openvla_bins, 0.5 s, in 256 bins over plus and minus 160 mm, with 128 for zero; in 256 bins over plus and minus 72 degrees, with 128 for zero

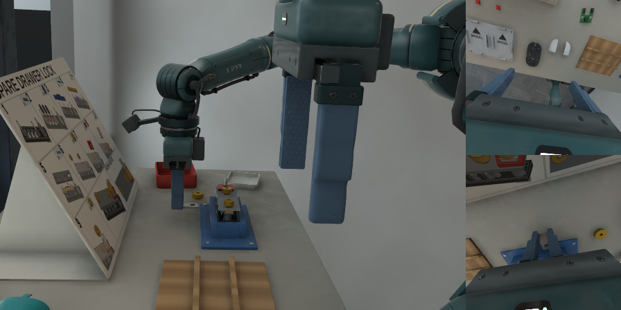R -98 80 966, -4 97 24, -7 -25 97, 17. L 53 14 387, -5 97 25, -7 -25 97, 110. Base. Camera 360, 5 -97 -25

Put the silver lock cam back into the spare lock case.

159 80 127 128 128 128 23 128 128 128 128 128 128 255 128 128 128
